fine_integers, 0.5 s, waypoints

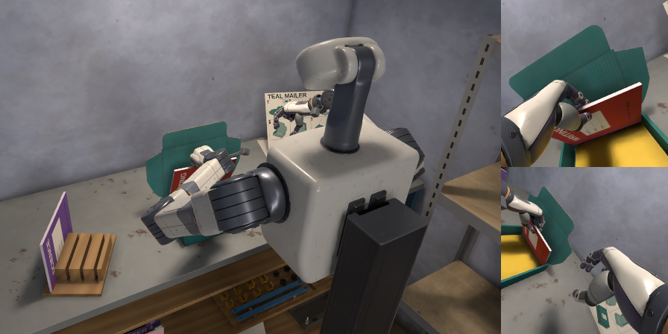R 613 -315 1155, 23 13 -96, 84 48 27, 47, tips 15 16 125, 24 77 125, 7 78 126, -10 40 66, -21 39 59. L 688 -40 1028, 40 -17 -90, -91 -4 -40, 1, tips 15 -38 124, 23 -53 126, 6 -55 124, -10 -43 56, -22 -42 51. Base. Camera -527 625 1923, 69 -49 -54, -53 -84 8
61321,-31483,115522,15003,25794,3475,4726,1529,1556,12473,2372,7749,12535,653,7816,12570,-988,4013,6619,-2111,3857,5950,68770,-4043,102758,-20611,20496,-6228,108,1500,-3802,12355,2322,-5347,12602,607,-5473,12403,-1000,-4297,5620,-2186,-4164,5071,0,0,0

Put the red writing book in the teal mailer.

61291,-31469,115543,15000,25792,3478,4763,1532,1565,12474,2378,7767,12537,656,7809,12574,-990,4012,6621,-2081,3861,5961,68336,-2599,102535,-21087,20374,-6646,44,2220,-7487,10268,1815,-3006,11416,465,-3825,11405,-1017,-4280,5608,-2130,-4124,5101,13,0,0
